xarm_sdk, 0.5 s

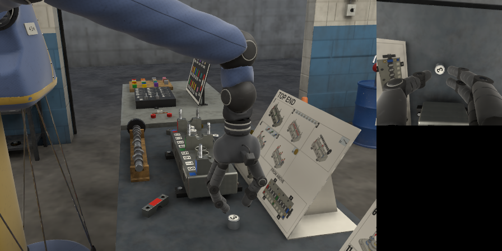R 750 -621 76, 0 0 -100, -100 -6 0, 35, tips 0 -29 176, 15 29 178, -15 28 178. Base. Camera 561 -1335 513, 10 94 -31, 99 -11 -2
arm.set_servo_cartesian([750.4, -621.1, 76.2, 179.8, 0.2, -86.8])
arm.set_gripper_position(195)
arm.move_thumb(0.0, -29.2, 176.3)
arm.move_index(15.2, 28.5, 178.1)
arm.move_middle(-15.2, 28.1, 178.2)
base.move(0.0, 0.0, 0.0)

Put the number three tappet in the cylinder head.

arm.set_servo_cartesian([750.6, -619.6, 73.7, 180.2, 0.1, -86.9])
arm.set_gripper_position(198)
arm.move_thumb(0.0, -29.1, 176.3)
arm.move_index(15.2, 28.6, 178.1)
arm.move_middle(-15.2, 28.2, 177.5)
base.move(0.1, 0.0, 0.0)
